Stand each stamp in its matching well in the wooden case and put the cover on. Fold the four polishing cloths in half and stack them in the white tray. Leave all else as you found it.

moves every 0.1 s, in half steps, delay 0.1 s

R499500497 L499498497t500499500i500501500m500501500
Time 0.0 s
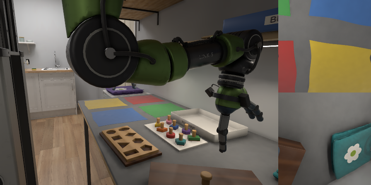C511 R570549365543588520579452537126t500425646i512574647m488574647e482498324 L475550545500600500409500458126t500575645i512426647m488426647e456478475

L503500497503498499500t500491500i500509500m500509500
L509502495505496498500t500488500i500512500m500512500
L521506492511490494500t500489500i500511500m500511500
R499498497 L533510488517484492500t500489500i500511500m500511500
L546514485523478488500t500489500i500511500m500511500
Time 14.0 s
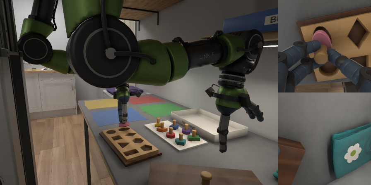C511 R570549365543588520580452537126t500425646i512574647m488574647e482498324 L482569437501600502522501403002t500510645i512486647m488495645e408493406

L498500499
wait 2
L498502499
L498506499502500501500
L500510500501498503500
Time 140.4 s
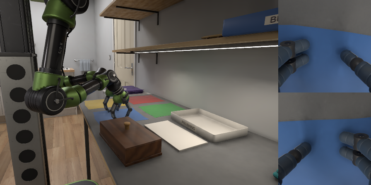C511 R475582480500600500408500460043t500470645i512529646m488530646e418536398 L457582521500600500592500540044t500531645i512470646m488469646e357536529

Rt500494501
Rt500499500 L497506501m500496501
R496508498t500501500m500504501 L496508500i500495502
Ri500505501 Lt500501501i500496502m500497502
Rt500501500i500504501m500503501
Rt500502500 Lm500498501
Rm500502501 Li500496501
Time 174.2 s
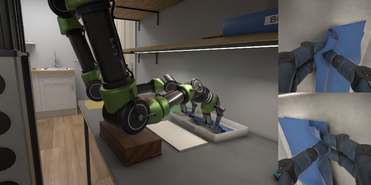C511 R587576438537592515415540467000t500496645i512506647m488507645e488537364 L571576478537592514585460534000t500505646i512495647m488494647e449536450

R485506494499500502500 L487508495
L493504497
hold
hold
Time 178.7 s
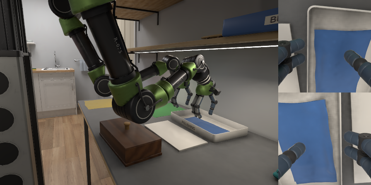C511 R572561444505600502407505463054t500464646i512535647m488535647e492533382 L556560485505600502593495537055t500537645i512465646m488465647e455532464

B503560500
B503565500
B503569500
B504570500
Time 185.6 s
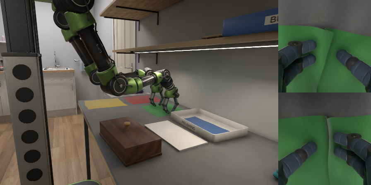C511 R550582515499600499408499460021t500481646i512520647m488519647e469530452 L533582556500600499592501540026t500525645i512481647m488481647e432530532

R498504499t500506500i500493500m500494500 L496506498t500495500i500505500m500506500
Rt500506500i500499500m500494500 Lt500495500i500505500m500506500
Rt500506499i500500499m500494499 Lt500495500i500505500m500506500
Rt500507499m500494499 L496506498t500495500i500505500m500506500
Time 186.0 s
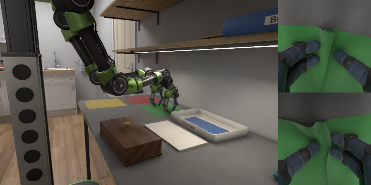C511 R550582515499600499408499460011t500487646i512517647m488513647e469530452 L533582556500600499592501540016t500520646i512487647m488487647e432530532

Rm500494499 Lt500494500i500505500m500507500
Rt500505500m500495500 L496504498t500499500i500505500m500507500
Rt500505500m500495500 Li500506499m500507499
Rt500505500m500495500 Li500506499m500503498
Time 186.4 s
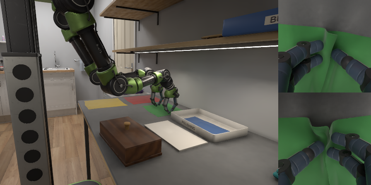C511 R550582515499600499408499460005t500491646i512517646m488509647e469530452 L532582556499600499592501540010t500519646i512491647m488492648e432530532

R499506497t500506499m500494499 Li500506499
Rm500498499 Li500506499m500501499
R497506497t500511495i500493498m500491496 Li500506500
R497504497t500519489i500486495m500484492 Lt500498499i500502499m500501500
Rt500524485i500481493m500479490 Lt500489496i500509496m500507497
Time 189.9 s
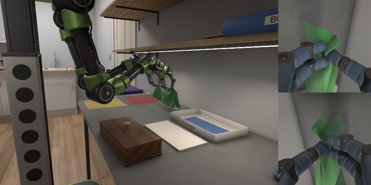C511 R549544514543588518419547465000t500497644i512509644m488508647e455537441 L532544554543588518581453535000t500512643i512494647m488500643e415537527

R499480497503500493500 L496478498503500493500
R498488499
L498494499
hold
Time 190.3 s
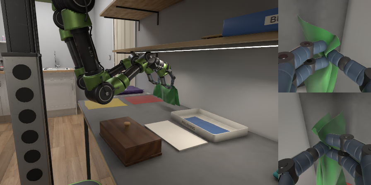C511 R549542514546587520420550466000t500497644i512509644m488508647e454537441 L532542554546587519580450534000t500512643i512494647m488500643e414537527

R499498497
hold
hold
hold
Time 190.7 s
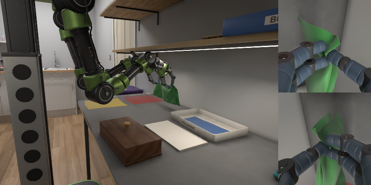C511 R549542514546587520420550466000t500497644i512509644m488508647e454537441 L532542554546587519580450534000t500512643i512494647m488500643e414537527

hold
hold
hold
hold
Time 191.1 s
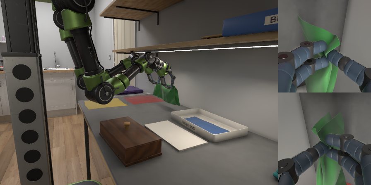C511 R549542514546587520420550466000t500497644i512509644m488508647e454537441 L532542554546587519580450534000t500512643i512494647m488500643e414537527

hold
hold
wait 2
B500498500
B500492500
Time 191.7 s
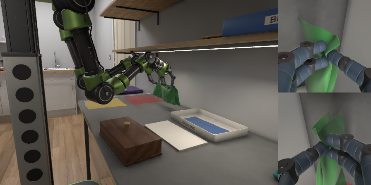C511 R549542514546587520420550466000t500497644i512509644m488508647e454537441 L532542554546587519580450534000t500512643i512494647m488500643e414537526

B499481500
B499469500
L502498490502500501500 B498459500
B498450500
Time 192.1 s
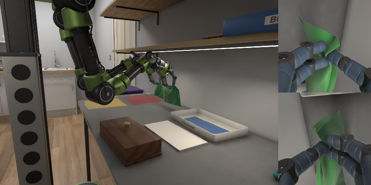C511 R552542507546587519420550466000t500497644i512509644m488508647e459537430 L535542547546587519580450534000t500512643i512494647m488500643e419537516

B498442500
L498498499 B498435500
B498432500
B497430500
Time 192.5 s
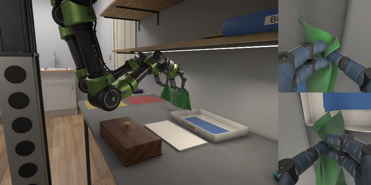C511 R562542484546587519420550466000t500497644i512509644m488508647e469537407 L545542524546587519580450534000t500512643i512494647m488500643e429537493

B497430500
B497431500
B498435500
B498441500
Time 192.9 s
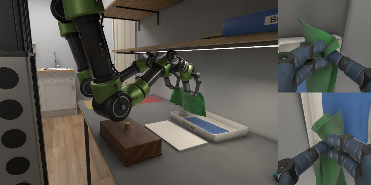C511 R573542457546587520420550466000t500497644i512509644m488508647e480537381 L556542497546587520580450534000t500512643i512494647m488500643e440537467

B498448500
B499457500
B499468500
B499479500
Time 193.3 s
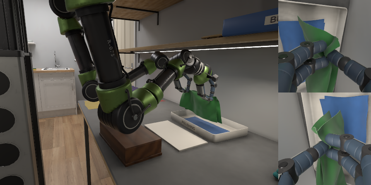C511 R581542440546587520420550466000t500497644i512509644m488508647e486537367 L564542480546587520580450534000t500512643i512494647m488500643e446537453

hold
hold
hold
hold
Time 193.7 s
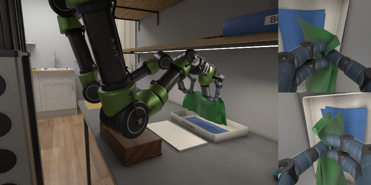C511 R583542436546587520420550466000t500497644i512509644m488508647e488537362 L566542475546587520580450534000t500512643i512494647m488500643e448537448

hold
hold
hold
hold
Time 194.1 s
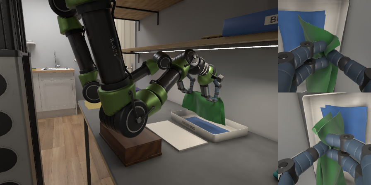C511 R583542436546587520420550466000t500497644i512509644m488508647e488537362 L566542475546587519580450534000t500512643i512494647m488500643e448537448

hold
R503500503 L505500504
R513504505 L513504505
R526508511499502502500 L526508511499500502500
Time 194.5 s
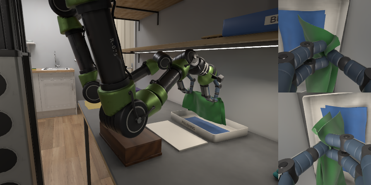C511 R583542436546587519420550466000t500497644i512509644m488508647e488537363 L566542476546587519580450534000t500512643i512494647m488500643e448537448

R537512516 L537512516499502502500
R548512520499502502500 L547512522499502502500
R552516522499502502500 L553516525499502502500
R555516523499502502500 L556516526499502502500
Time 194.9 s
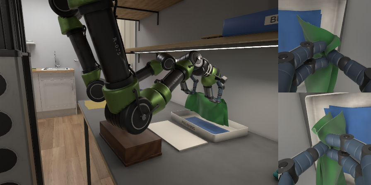C511 R588544438545587519419549466000t500497644i512509644m488508647e492536365 L571544478545587519581451533000t500512643i512494647m488500643e453536449

R555516523499502502500 L557516524499502502500
R555516523499502502500 L557516524
R555516523499500502500 L557516524499500502500
R555516523499500502500 L556516526
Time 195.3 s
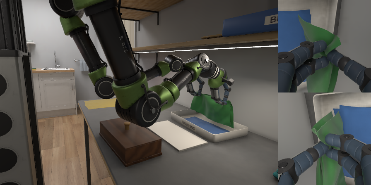C511 R599547443544588517418547467000t500497644i512509644m488508647e500532372 L582547482544588518582453533000t500512643i512494647m488500643e463532452

R553516523499500502500 L555516523499500502500
R549514518 L550514521499500502500
R541512515499500502500 L543512516
R530508511 L531508513
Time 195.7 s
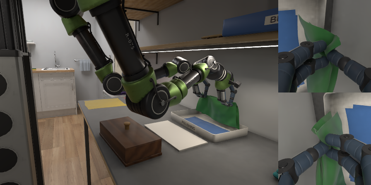C511 R608550447543589517418546467000t500497644i512509644m488508647e506528376 L591550486542589517583454533000t500512643i512494647m488500643e471527454

R520506509 L520504509500500500500
L511502505
L504498502
R501498498
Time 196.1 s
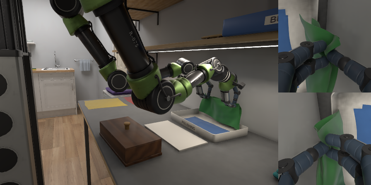C511 R611551448542589517417545466000t500497644i512509644m488508647e508526377 L595551488542589517583455533000t500512643i512494647m488500643e474525455

hold
hold
hold
R496502498 L496502498
R494506498 L494508498
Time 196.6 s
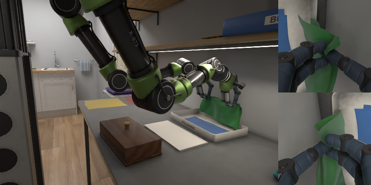C511 R611551448542589517417545466000t500497644i512509644m488508647e509526377 L595551488542589517583455533000t500512643i512494647m488500643e474525455

R489514495 L491516496
R488522493 L487522495
R484526491 L483526493
R481530490502500501500 L480528491
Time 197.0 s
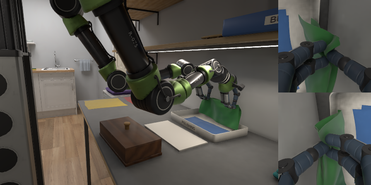C511 R610554447542589517417545466000t500497644i512509644m488508647e507527376 L594554487542589517583455533000t500512643i512494647m488500643e472527454

R476530490 L478530491
R474528489 L474528489499500502500
R472526488499502502500 L474526489
R472524488 L471526487
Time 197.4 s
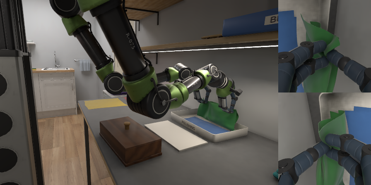C511 R607559446542589517417545467000t500497644i512509644m488508647e504530374 L591559486542589517583455533000t500512643i512494647m488500643e468529453

R472524488 L470524489499500502500
R471524487499500502500 L470524489
R471524487 L470524489
R471524487499500502500 L471524487499500502500
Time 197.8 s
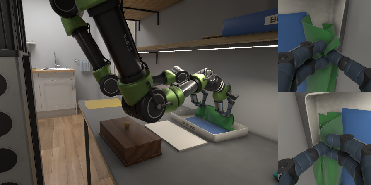C511 R602563444541590517417544467000t500497644i512509644m488508647e500532371 L586563484541590516583456533000t500512643i512494647m488500643e464531452

R471524487499500502500 L471524487
R471522487 L471522487
R471524487499500502500 L470522489499500502500
R471522487499500502500 L470522489
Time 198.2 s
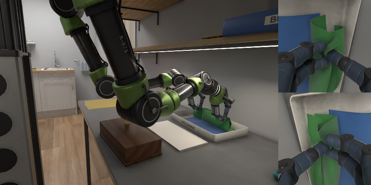C511 R598567442540590516416543467000t500497644i512509644m488508647e496534369 L582568482540590516584457533000t500512643i512494647m488500643e459533451

R469522487498500504500 L470522489498500504500
R469520487 L469522487
R469520487 L469520487
R469520487498500504500 L467520486499498502500
